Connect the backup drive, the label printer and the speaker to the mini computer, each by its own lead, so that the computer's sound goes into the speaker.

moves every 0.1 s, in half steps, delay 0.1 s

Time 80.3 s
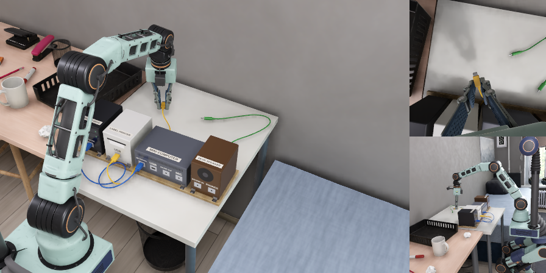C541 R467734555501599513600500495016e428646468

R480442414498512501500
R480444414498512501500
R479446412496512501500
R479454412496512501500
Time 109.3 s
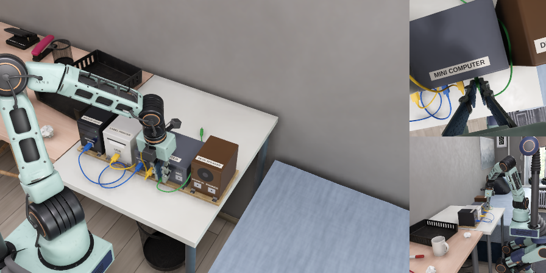C541 R473748485505599513590501457010e391644460

R510502520
hold
hold
hold
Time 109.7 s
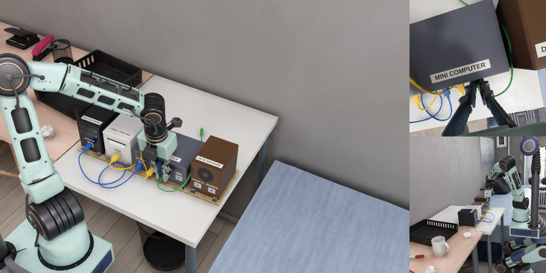C541 R473748486505599513590501457010e391644460

R501502504
R499502496
R498502494
hold
R497500497
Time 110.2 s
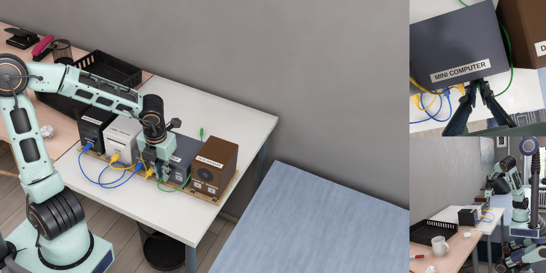C541 R473748486506599514591500458010e390643459

hold
R500500500500500500500
hold
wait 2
R499500498500500500518
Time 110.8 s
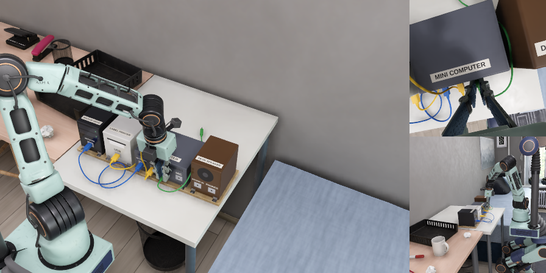C541 R473748486506599514591500458010e391643459

hold
hold
hold
hold
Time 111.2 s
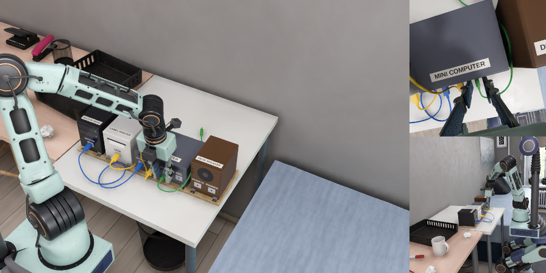C541 R473748486506599514591500458029e390643459

hold
R496488493498500501500
R494472487
R493454485500498500500
R494442487500496500500e470510499
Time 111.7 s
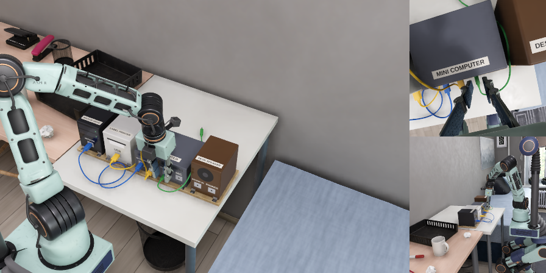C541 R472744484506599514591500458029e387644458

R497430497500492500500e475508501
R502424508498490501500e489502499
R514430525498488501500e513494494
R523446545498488501500e534488494
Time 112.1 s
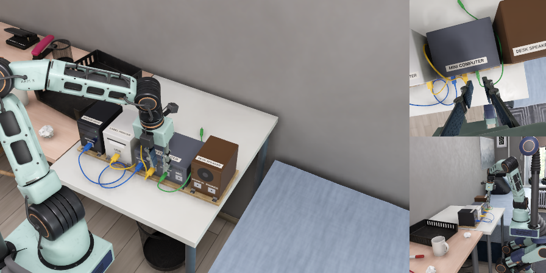C541 R472729484506599514593500463029e384645458

R533468565499488503500e557482495
R542484581501486502500e573480498
R547494590500486500500e579488511
R548498592500488500500e570504537
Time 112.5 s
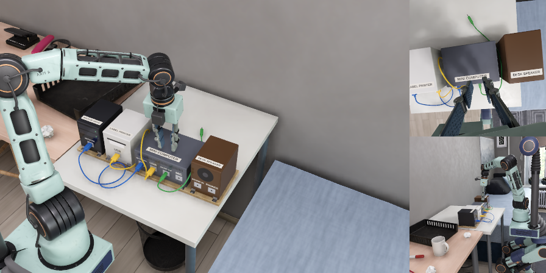C541 R479722499503599513596501473029e398642458

R549508596502486499500e560522565
R549518596502486499500
R545530591501486497500
R544544587500486500500
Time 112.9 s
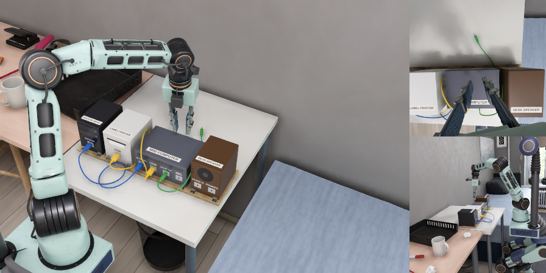C541 R489724519502599512598500482028e410649475

R543558583500488500500
R541568577502488499500
R538570574503486497500
R535566565501488497500
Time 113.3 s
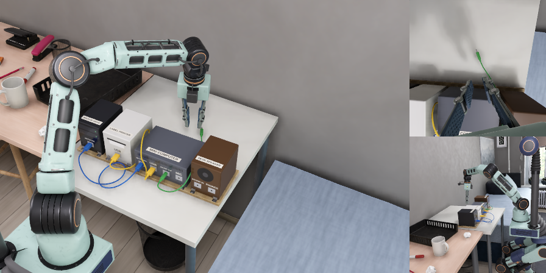C541 R497736537500599512600500492029e421661490

R527558554502492499500e531558547
R522550543502494499500e521552542
R513536529
R508524518502498499500
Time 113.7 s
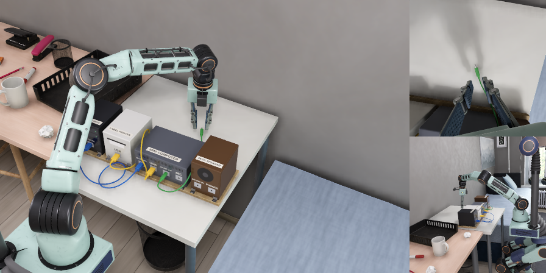C541 R502746548500599512600500498029e426670497

R503512510
R501506504
hold
hold
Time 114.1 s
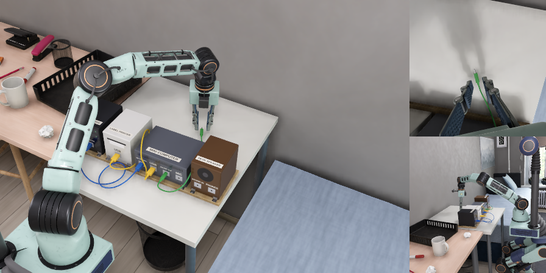C541 R503750550500599512600500499029e428673499

hold
R499508498502500499492
R497518499504500499500
R496524499506502498500
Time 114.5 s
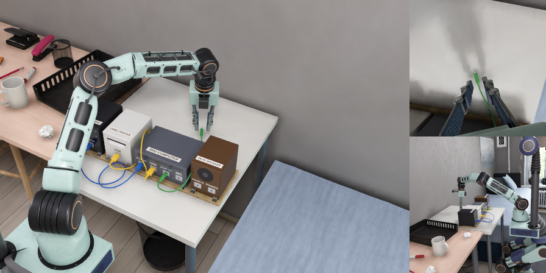C541 R503751550500599513600500499028e427672499

R496526501506502498500
R498522501
R501516502502500499500
hold
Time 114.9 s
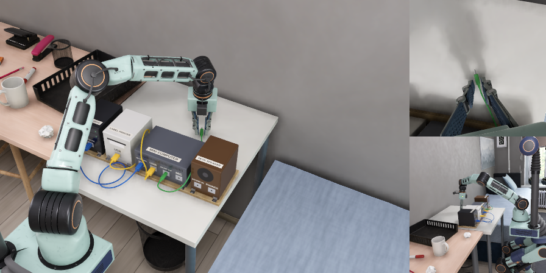C541 R502756550501599517600499498020e425672499

R500502500
hold
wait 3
R500496500501500502500
hold
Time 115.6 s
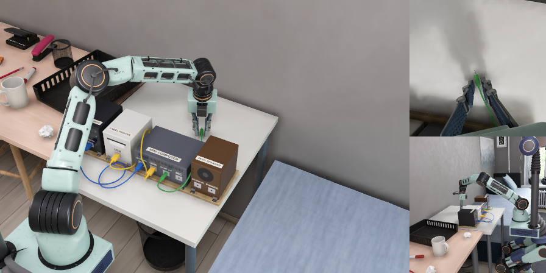C541 R502757550501599517600499498021e425672499

hold
R498502501
R501506502
R501508504e497516511
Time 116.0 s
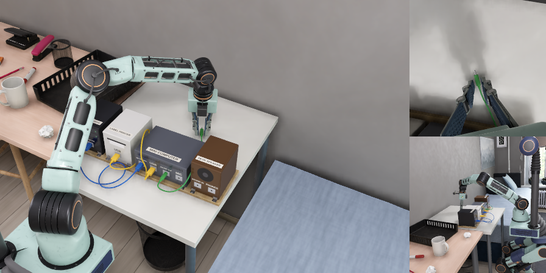C541 R502756550500598517600500498021e426673499

R502508506e497522516
R500508506e497516511
R500500500e501496497
hold
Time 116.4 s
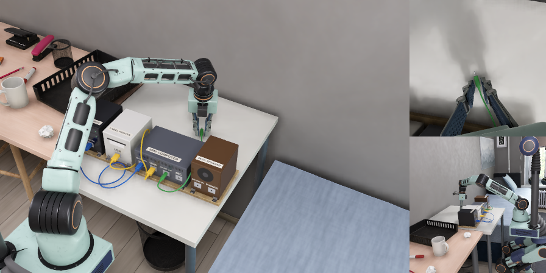C541 R502757551500599517600500498020e425675501

hold
hold
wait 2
R500500500500500500480
hold
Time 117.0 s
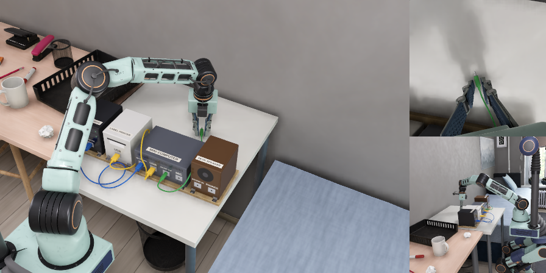C541 R502757551500599517600500498019e425674500

hold
hold
hold
hold
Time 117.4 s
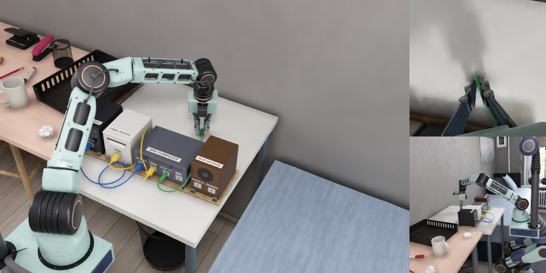C541 R502757551500599517600500498011e425674500

hold
hold
R500486500
R500472500
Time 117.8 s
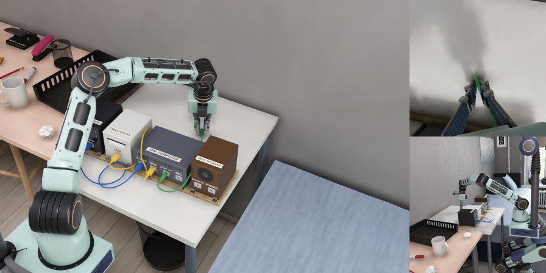C541 R502757551500599517600500498010e425674500

R499454496
R501444491
R503430484500502500500
R506420479498504501500
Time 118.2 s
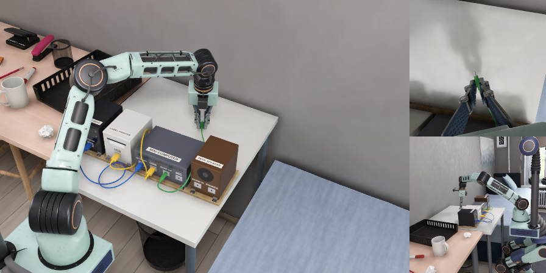C541 R503744549501598517600500498010e425670497

R506410471498506501500
R508406466500506500500
R507402462501506502500
R508402460498506501500
